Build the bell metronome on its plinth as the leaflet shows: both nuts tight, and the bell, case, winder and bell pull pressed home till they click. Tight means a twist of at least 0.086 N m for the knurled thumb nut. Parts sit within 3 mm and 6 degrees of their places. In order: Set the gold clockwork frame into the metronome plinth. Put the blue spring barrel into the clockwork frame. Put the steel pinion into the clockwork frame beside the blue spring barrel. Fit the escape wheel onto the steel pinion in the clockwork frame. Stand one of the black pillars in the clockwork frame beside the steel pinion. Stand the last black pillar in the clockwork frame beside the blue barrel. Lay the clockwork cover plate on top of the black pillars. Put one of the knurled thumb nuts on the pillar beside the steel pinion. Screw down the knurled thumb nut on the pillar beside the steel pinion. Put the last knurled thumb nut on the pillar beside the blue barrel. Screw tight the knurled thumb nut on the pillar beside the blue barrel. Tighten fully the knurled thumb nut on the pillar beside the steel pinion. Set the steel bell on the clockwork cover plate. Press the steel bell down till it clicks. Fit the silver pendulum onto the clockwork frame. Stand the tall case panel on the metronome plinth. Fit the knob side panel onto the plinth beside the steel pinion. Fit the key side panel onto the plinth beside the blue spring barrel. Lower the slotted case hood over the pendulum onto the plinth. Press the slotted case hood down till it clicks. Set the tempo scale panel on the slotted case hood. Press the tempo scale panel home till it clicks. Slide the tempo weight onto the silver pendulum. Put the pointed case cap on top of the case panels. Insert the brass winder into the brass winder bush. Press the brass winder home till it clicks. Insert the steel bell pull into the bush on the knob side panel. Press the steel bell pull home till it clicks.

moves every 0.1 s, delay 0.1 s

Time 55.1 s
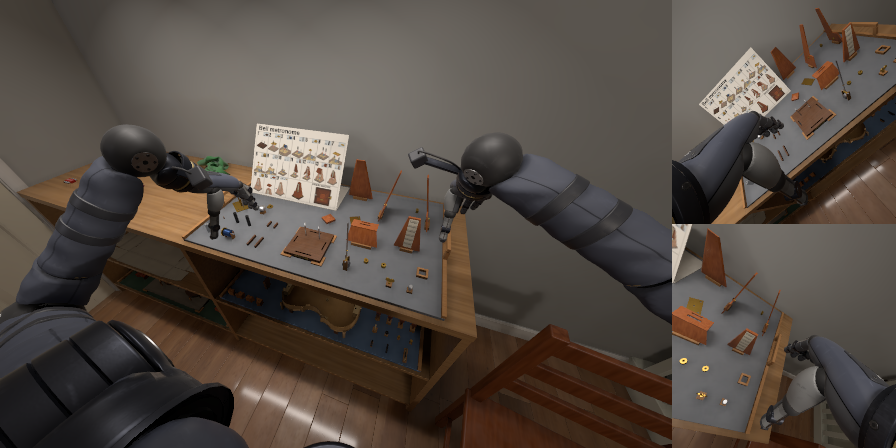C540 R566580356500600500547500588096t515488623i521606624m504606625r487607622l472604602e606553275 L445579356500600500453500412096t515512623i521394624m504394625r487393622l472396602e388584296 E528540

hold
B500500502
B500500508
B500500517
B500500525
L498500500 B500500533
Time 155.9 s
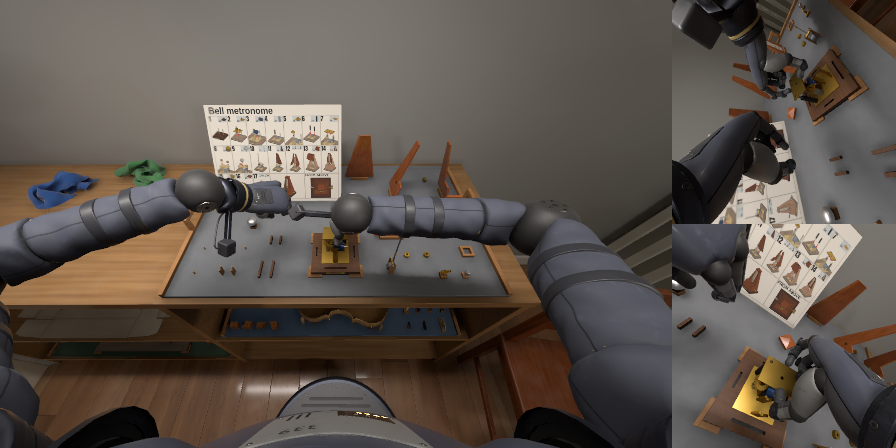C550 R502620349493600500501500600023t517520607i518571608m506545563r490543556l478541551e587570314 L465607355487587548404500473007t515469624i515437625m506456574r490460566l479461560e380563286 E500550

R499502499
R500504499
R500506499
R500506500
R500507500
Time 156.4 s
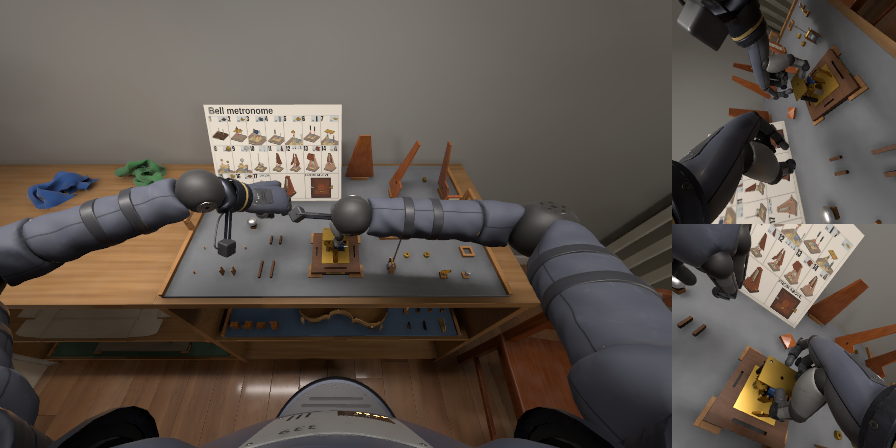C550 R502622349493600500500500600023t517520607i518571608m506545563r490543556l478541551e587571314 L465607355487587548404500473007t515469624i515437625m506456574r490460566l479461560e380563286 E500550

R500506500
R500504500
hold
hold
Rt501508498i500492498
Rt500499500i500499500
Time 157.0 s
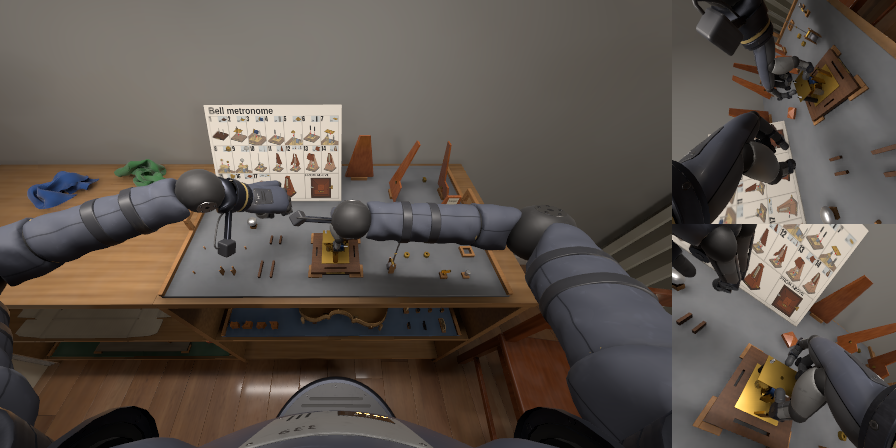C550 R502624349493600500501500600023t517520607i518571608m506545563r490543556l478541551e587573314 L465607355487587548404500473007t515469624i515437625m506456574r490460566l479461560e380563286 E500550

Rt500498500i500501500
Rt499497500i500503500
Rt499496500i500505500
Rt499495502i499508501m500499503r500499502l500499502
Rt500497501i499506501m500499507r500496504l500499504
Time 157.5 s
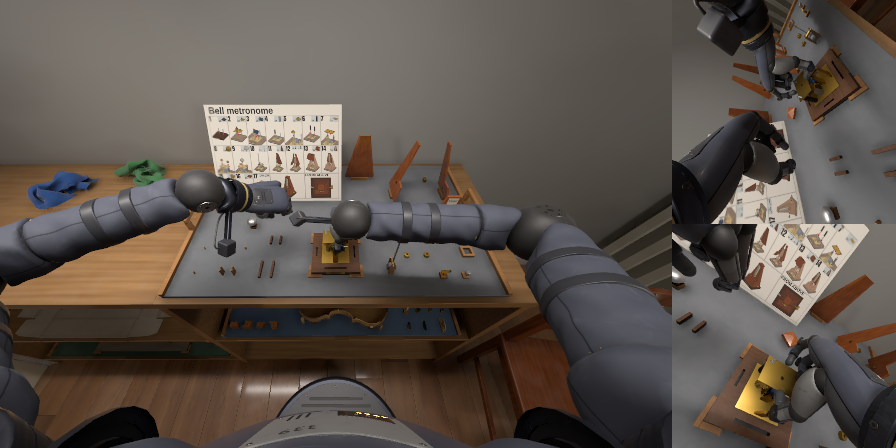C550 R502624349493600500500500600029t516516607i517575608m506545563r490543556l478541551e587573313 L465607355487587548404500473007t515469624i515437625m506456574r490460566l479461560e380563285 E500550

Ri499503501m500499509r500499505l500499503
R502492500t501508498i500489499m500500509r500498508l501498507 L489500501495500499500
R506477500t501512498r500500507e506485502 L470500502486500497500
R513462499500499499500t501511498l501499504e513475502 L455499503480500495500
R521452498500498499500t501507498i501496498m500500499r500500501 L451498503478500493500
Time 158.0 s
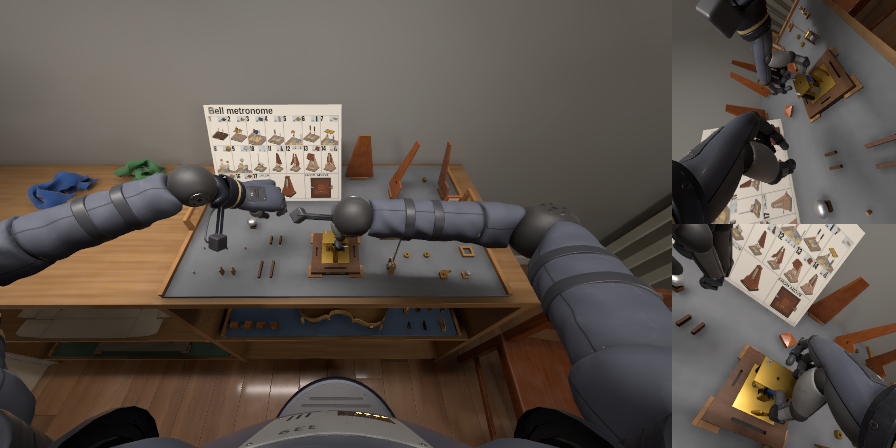C550 R503620349493600500501500600022t516520607i517571609m506543574r490540564l479539558e588570314 L459607355488591540404499473007t515469624i515437625m506456574r490460566l479461560e378561283 E500550

R528448497500498499500t500497500i500499500m500500501 L452498503477500493500
R531446498500498499500t500497500i500499500m500500501 L454498503477500494500
R534451498500498499500t500500501m500500501 L465499502482500495500
R538459497499498499500t500507498i501492497m500500498r500500499l500500499e531475483 L483499500491500497500
R545471496499498499500t500502500i500500499m500500499r500500501l500501500e538482475
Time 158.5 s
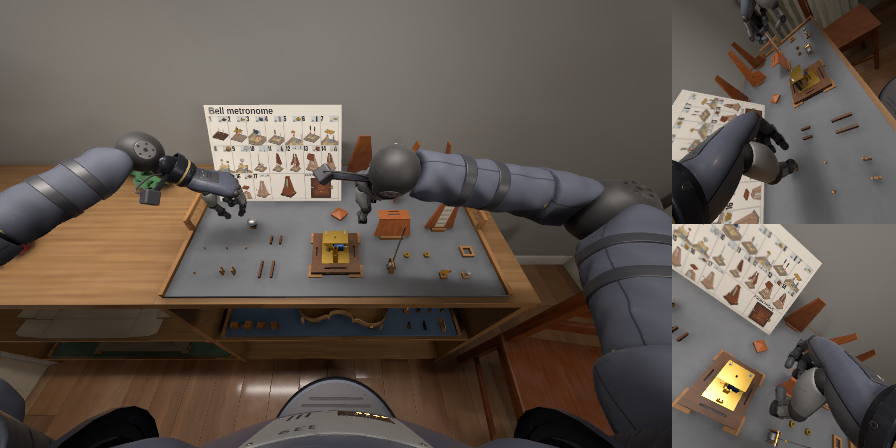C550 R518594348494600501497499600017t517523607i517568608m506543575r490540566l479539559e601556310 L435607355500600503404500473007t515469624i515437625m506456574r490460566l479461560e376559280 E500550

R552483495500498499500t500501500i500501500r500500501e541489467
R555498495500498498500m500500501r500500501l500500501
R552511496500498499500
R544527497499498499500
R535540498500498499500
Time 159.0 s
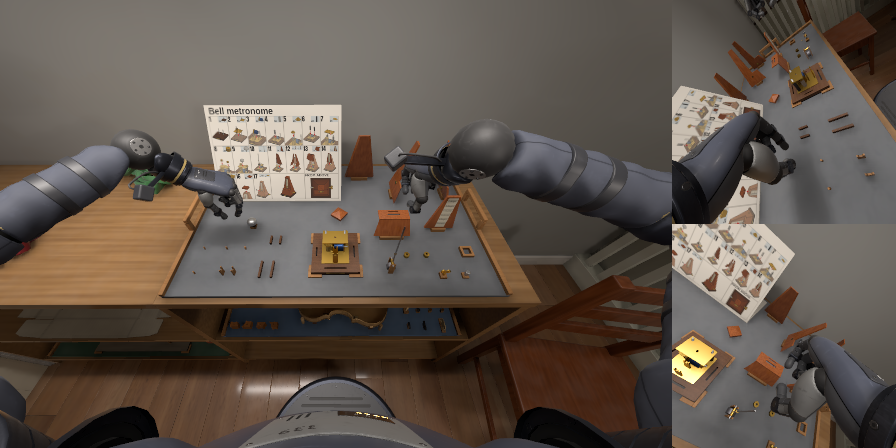C550 R544588346496600500493500600014t517527606i517567607m506543574r490540566l478539560e623552292 L434607355500600500404500473007t515469624i515437625m506456574r490460566l479461560e376559281 E500550

R528550498500498499500
R525554498500498499500
R525556498500498498500e510512478
R524557498e508511481
R521554498501499499500e504512486
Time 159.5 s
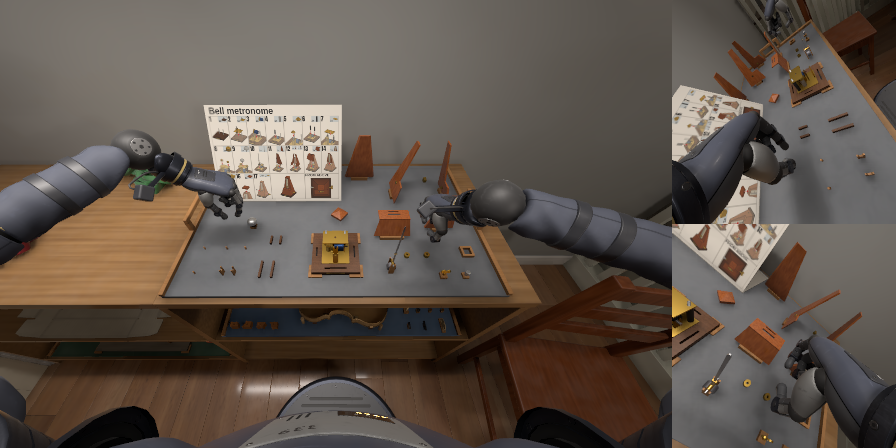C550 R560614345499600499489500599014t517527606i517567607m506543574r490540566l478539560e632560277 L434607355500600500404500473007t515469624i515437625m506456574r490460566l479461560e376559281 E500550

R516549498e502513490
R510535499500499500500e500508496 L500500500
R505516499
R501503500
hold
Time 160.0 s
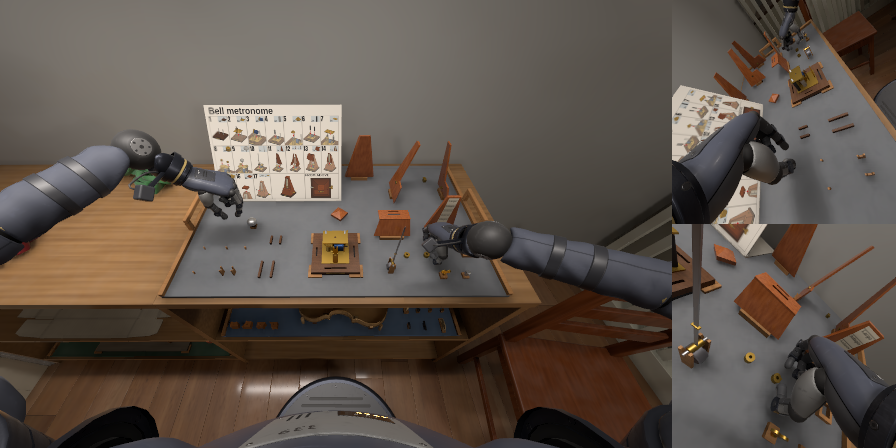C550 R568635345499600499488500599014t517527606i517567607m506543574r490540566l478539560e633564272 L434607355500600500404500473007t515469624i515437625m506456574r490460566l479461560e376559280 E500550

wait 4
R500499500
hold
hold
hold
R500507500
R500514501
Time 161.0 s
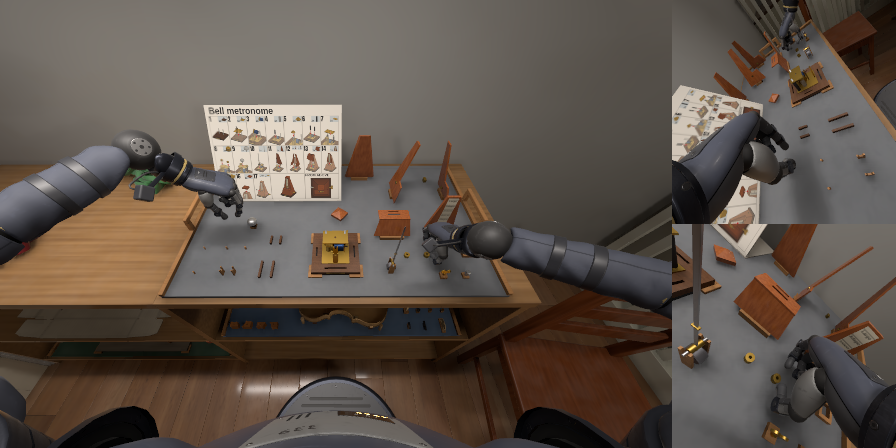C550 R568634345500600500488500599014t517527606i517567607m506543574r490540566l478539560e633564273 L434607355500600500404500473007t515469624i515437625m506456574r490460566l479461560e376559281 E500550

R500516500
R500513500
R500508500
R500503499
hold
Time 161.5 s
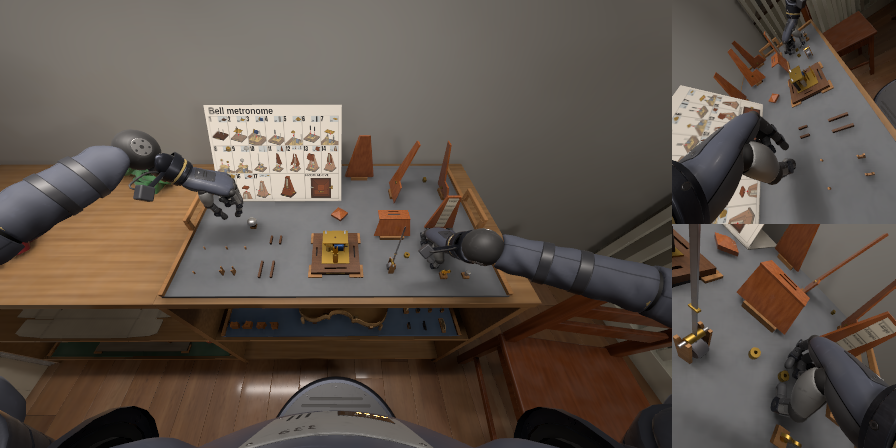C550 R568641345499600500488500599014t517527606i517567607m506543574r490540566l478539560e632567273 L434607355500600500404500473007t515469624i515437625m506456574r490460566l479461560e376559281 E500550

Rt500504500i500496501
Rt500505500
Ri500495500
R500501500500500499500i501495500
Ri501495500
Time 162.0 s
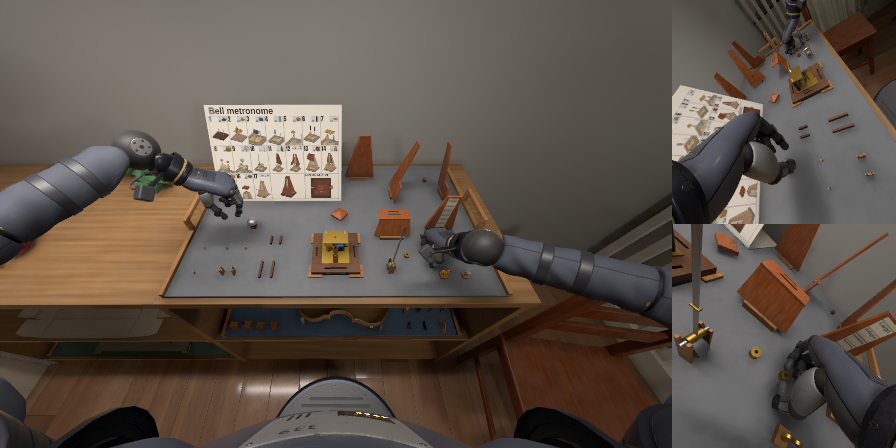C550 R568641345499600500488500599008t517531607i518564608m506543574r490540566l478539560e632567273 L434607355500600500404500473007t515469624i515437625m506456574r490460566l479461560e376559281 E500550

Rt501501500i501495500
Rt500502500i500495500
Rt501500499i500499499
Rt500502498i500498498m500500499r500500498l501500498
Rt501505497i501496497m500500497r500500497l501500497
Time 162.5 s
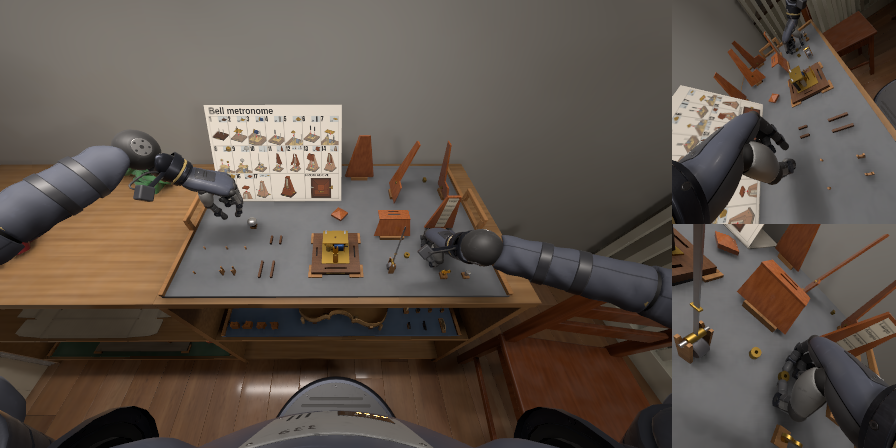C550 R568641345500600500488500599005t518531607i518559608m506543574r490540566l478539560e632567274 L434607355500600500404500473007t515469624i515437625m506456574r490460566l479461560e376559281 E500550

R500499500
R500496500t500505498i501494498m500500497r500500497l501500497
R500492500m500500497r500500497
R500488500t500505498m500500497l501500498
R500487500i501493497m500500497r500500497l500500498
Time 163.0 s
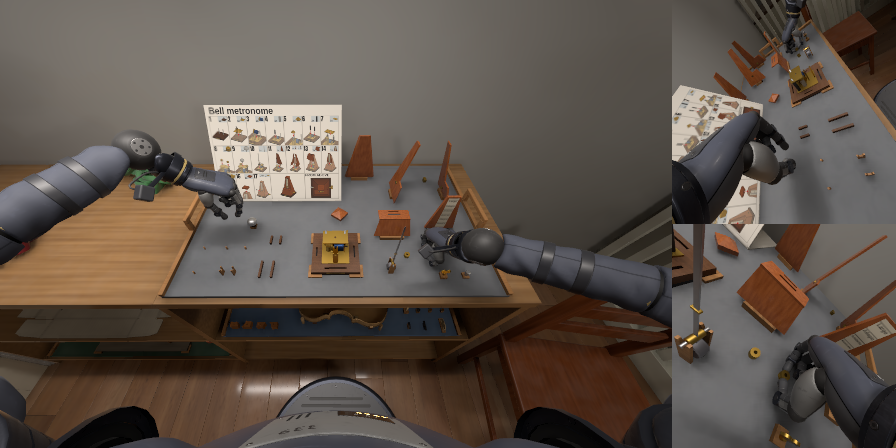C550 R568639345500600500488500599003t518533606i518559608m506543569r490540562l479539556e633566273 L434607355500600500404500473007t515469624i515437625m506456574r490460566l479461560e376559281 E500550

R500491500
Rm500500497r500500497l500500498
hold
hold
Rm500501498r500501498l500501499
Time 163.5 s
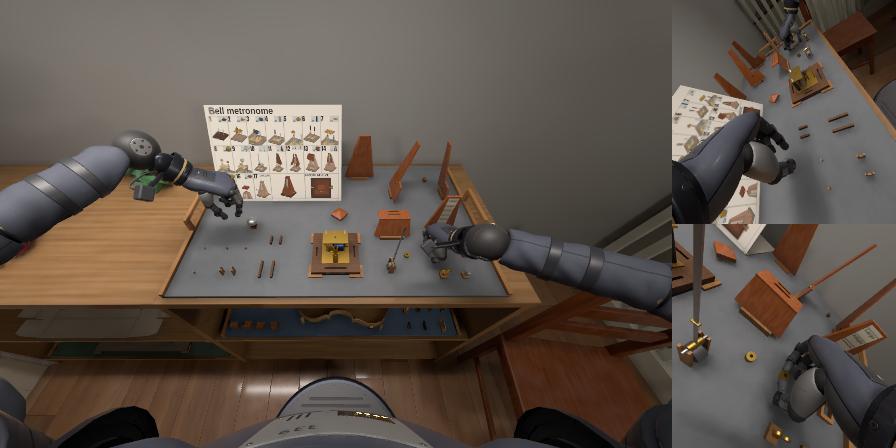C550 R568636345500600500488500599003t518533606i518559608m506544564r491540557l479540552e633565273 L434607355500600500404500473007t515469624i515437625m506456574r490460566l479461560e376559281 E500550

hold
hold
Rm500501499r499502499l500501499
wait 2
R495490500500503500500
R489478501500506500500t500506497i502492496r500501499l500501500
R482465502500509500500
R478456503500511500500
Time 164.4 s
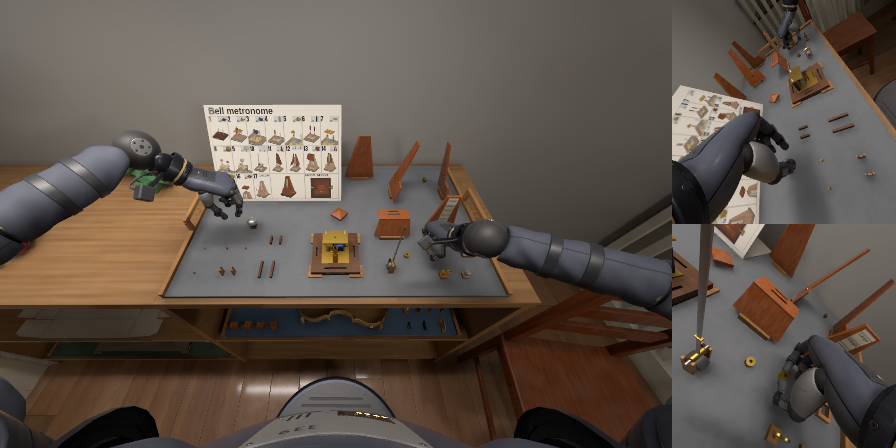C550 R566632345500600500492500600004t518533606i518559608m506545563r490542556l478541551e632565274 L434607355500600500404500473007t515469624i515437625m506456574r490460566l479461560e376559281 E500550

R476451502500512500500e487491527
R476450502500513500500e484488531
R475451503500513500500
R474453503500512500500
R470459503500512500500
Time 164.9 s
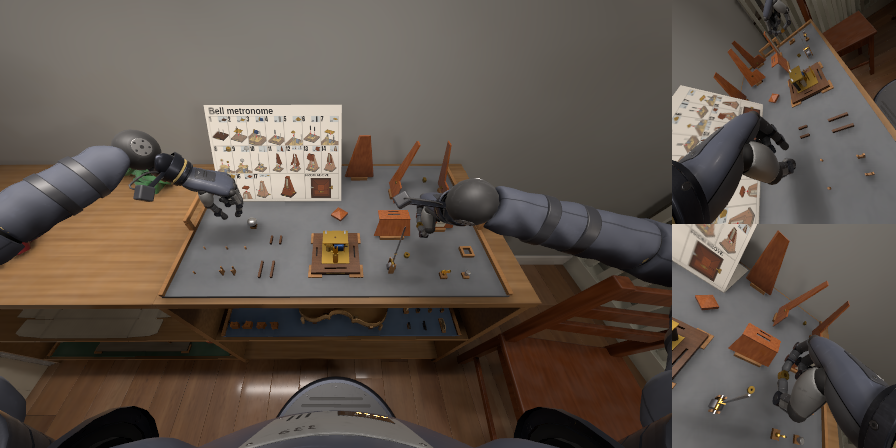C550 R552604346500600501517500599004t518533606i519559608m506545563r490543556l478542551e622560292 L434607355500600500404500473007t515469624i515437625m506456574r490460566l479461560e376559281 E500550

R465468504499513499500
R457480505499513499500e451490544
R451490505500513500500e449483540
R449499505500512500500e447474535
R450505505500512500500e445471530
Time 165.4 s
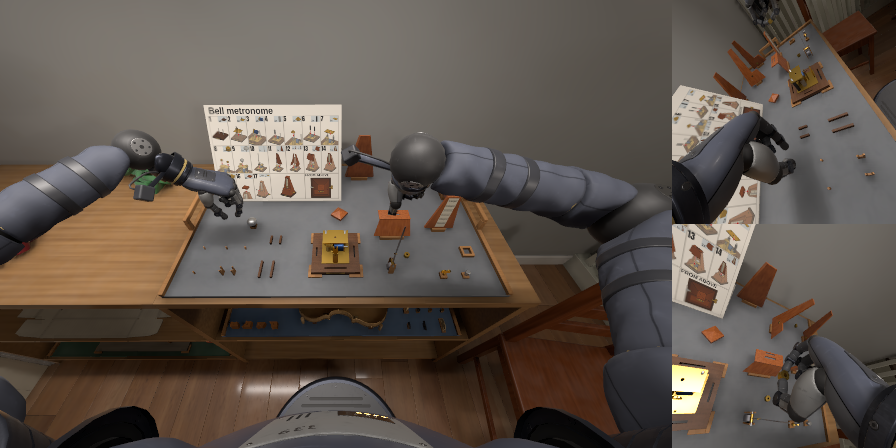C550 R530593348500600500539500592004t518533606i519559608m506545563r490543556l478542551e597552313 L434607355500600500404500473007t515469624i515437625m506456574r490460566l479461560e376559280 E500550

R453515504500513500500e445475523 Le500502500
R456523504500513500500e446479517
R461532504500512500500e447488513 Le500498501
R464538504500512500500e449505509
R466540504501513501500e452519506
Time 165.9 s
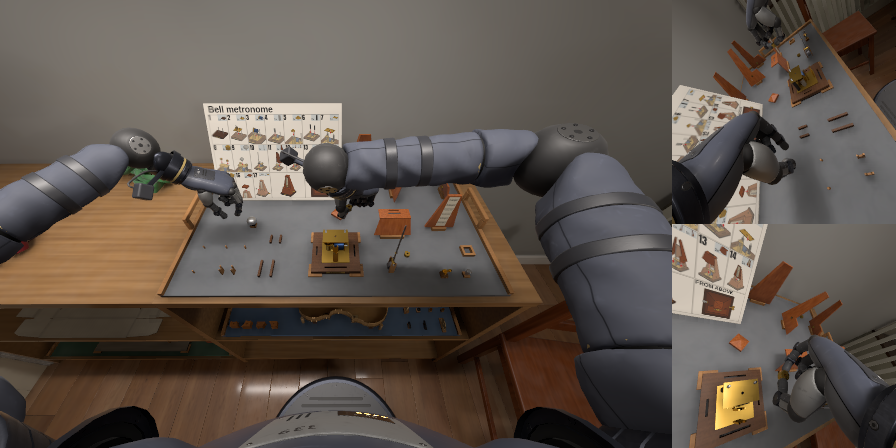C550 R509601350501600500558500582004t518533606i519559608m506545563r490543556l478542551e574543321 L435606355500600500404500473007t515469624i515437625m506456574r490460566l479461560e376559281 E500550

R470539503501512501500
R481530502500507500500
R492521500
R498511499
R501503500
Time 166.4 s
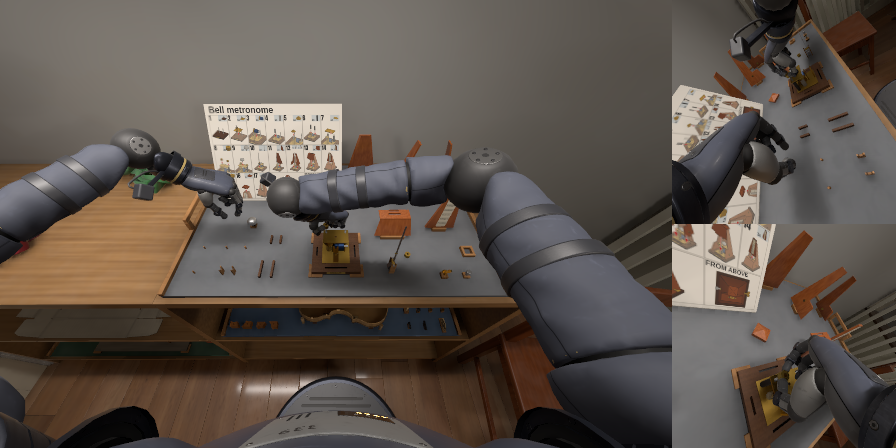C550 R496620352501600500570500571004t518533606i519559608m506545563r490543556l478542551e555553322 L435606355500600500404500473007t515469624i515437625m506456574r490460566l479461560e376559280 E500550

hold
hold
R500501500t500505498i501492495
R501503499
R501504499
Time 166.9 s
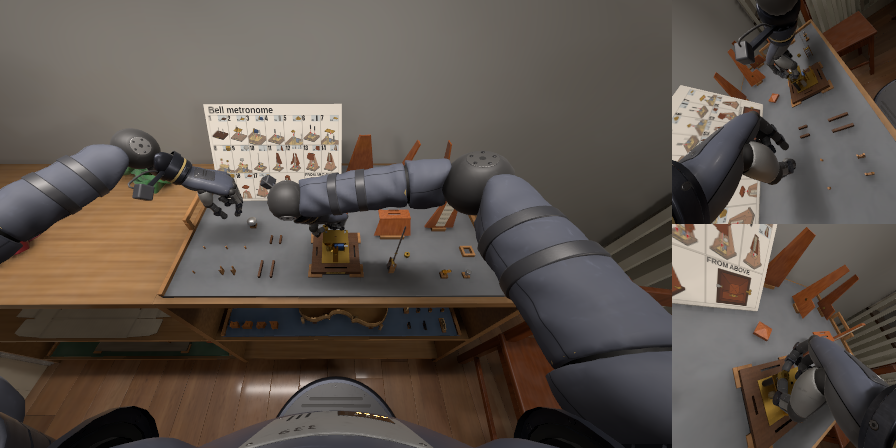C550 R496620352500600500570500571004t518533606i519559608m506545563r490543556l478542551e556553322 L434606355500600500404500473007t515469624i515437625m506456574r490460566l479461560e376559281 E500550

R500505499
R500503500
hold
hold
R500502500
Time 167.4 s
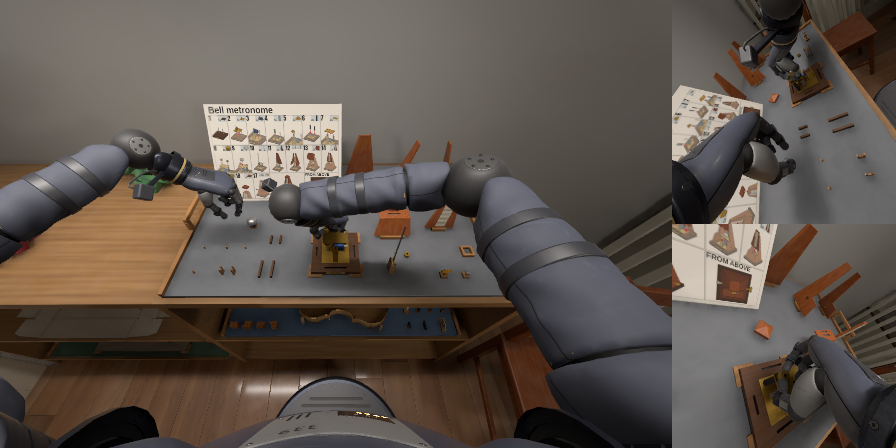C550 R496622352500600500570500571004t518533606i519558608m506545563r490543556l478542551e555555322 L434606355500600500404500473007t515469624i515437625m506456574r490460566l479461560e376559281 E500550

R500503500
hold
hold
R499500499500510500500t500504498i501494497
R499500499500519500500t500501499i500498499
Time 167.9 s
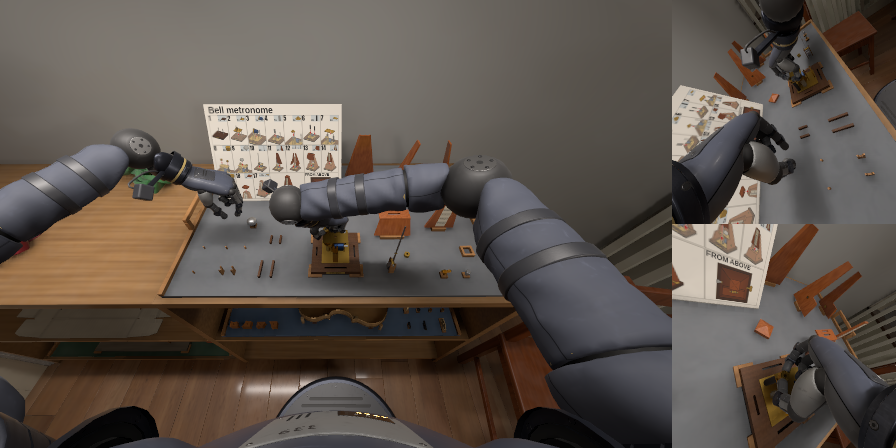C550 R496623352500600500570500571004t518533607i519558608m506545563r490543556l478542551e555555322 L434606355500600500404500473007t515469624i515437625m506456574r490460566l479461560e376559281 E500550

R498500499500523500500t500499500i500501500e486515496
R499500499500522500500t500497500i500502500
R500500499500514500500t500496500i500503499
Rt500496501
Rt500499500
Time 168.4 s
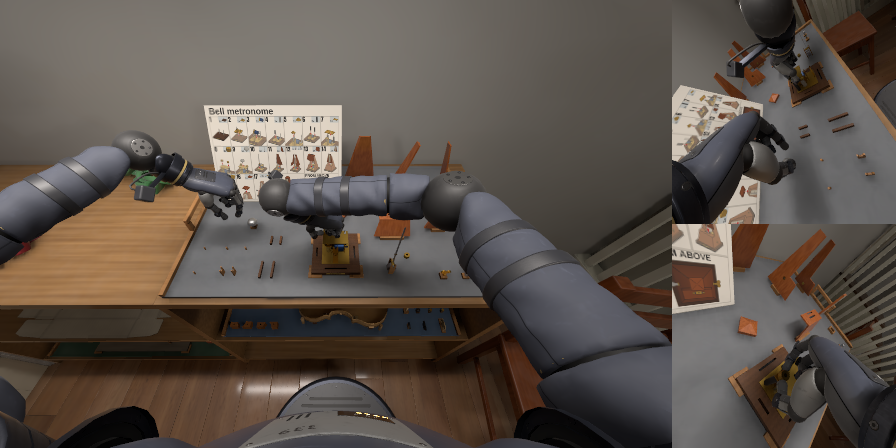C550 R496624351500600500590500544008t518530607i519561608m506545563r490543556l478542551e549561320 L434607355500600500404500473007t515469624i515437625m506456574r490460566l479461560e376559280 E500550

R500500500i499502501m500499503r500498502l500499502
R500500500500498500500m500499506r500499503
R500500500500488500500r500498507l501498505
R501500501500475500500m500500506l501499503
R502499501500462501500m500500505
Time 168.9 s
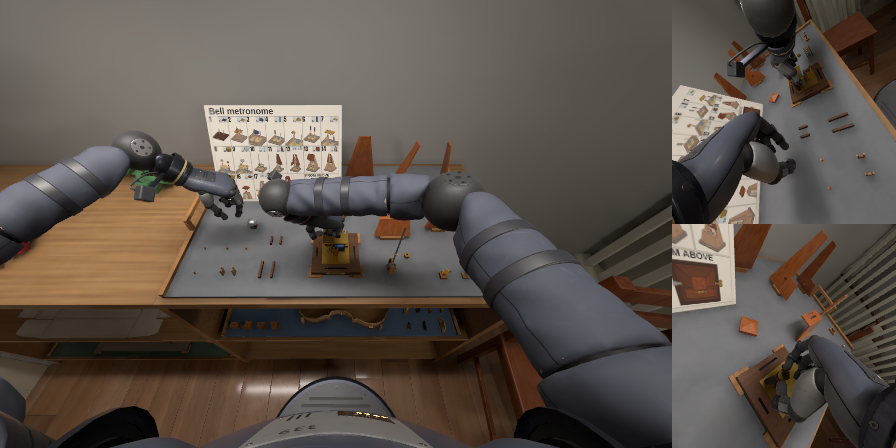C550 R496624351500600500587500550010t518529607i518564608m506544568r490541559l478541554e550561321 L435607355500600500404500473007t515469624i515437625m506456574r490460566l479461560e376559280 E500550

R502499501500453501500m500499505r500500502l501499503
R501499501500450500500r500500502e540483501
R500500501500450500500r500500502
R500500501500449500500r500500502l500500502e542484496
R500500501500449501500
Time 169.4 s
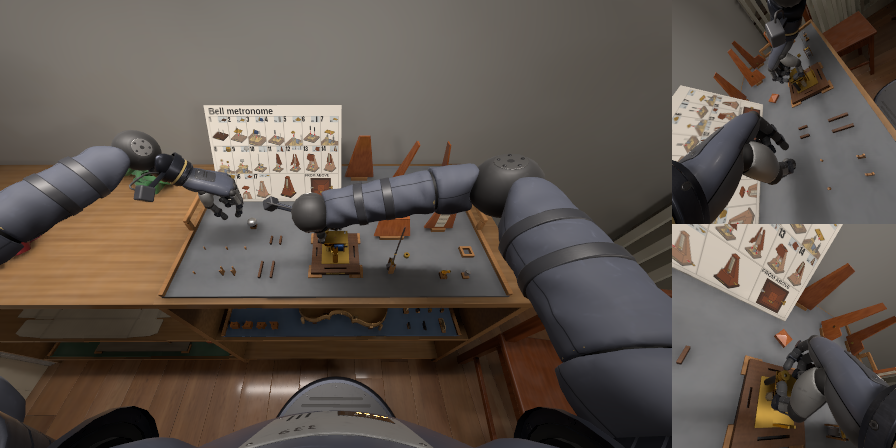C550 R496623352500600500522500597009t518529607i518564608m506543574r490540564l479539558e568554322 L434607355500600500404500473007t515469624i515437625m506456574r490460566l479461560e376559281 E500550

R500500501500449501500r500500501e540489491
R500499502500451501500
R500500501500456501500e520484494 Le500498500
R500500501499462501500e507478497
R499499502499466501500
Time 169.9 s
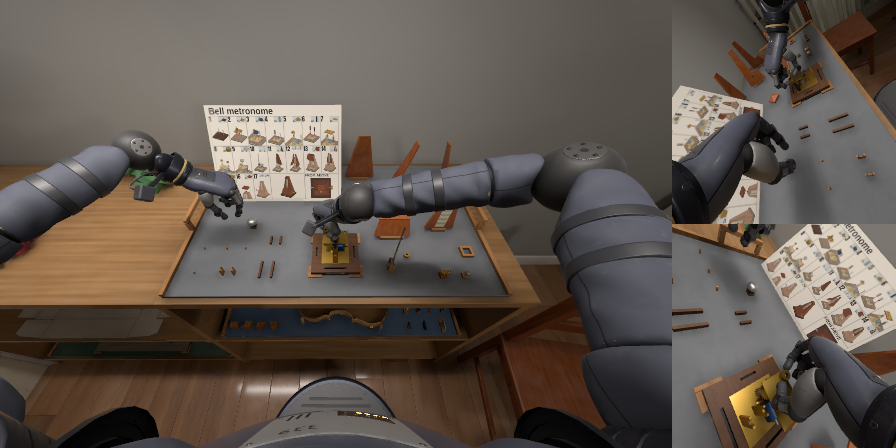C550 R496623352501600500432500573009t518529607i518564608m506543574r490540566l479539559e586544318 L434607355500600500404500473007t515469624i515437625m506456574r490460566l479461560e376559281 E500550

R499499502500471501500
R499499502500474501500
R499499502500475500500e503516500
R499500501500475500500e507536499 Le500499500
R500501500500470500500e505550497
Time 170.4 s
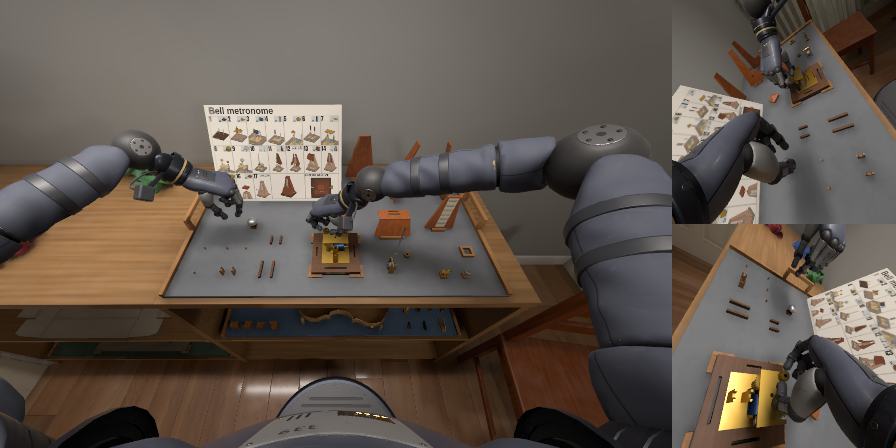C550 R495623353500600500405500530009t518529607i518564608m506543574r490540566l479539559e587548318 L434607355500600501404500473007t515469624i515437625m506456574r490460566l479461560e376559281 E500550

R500501500500465500500e496550497
R500500499500461500500
R499500499500455500500
R498500499500451500500t500505500i500495500
R498501499500449500500t500503499i500497499m500500499
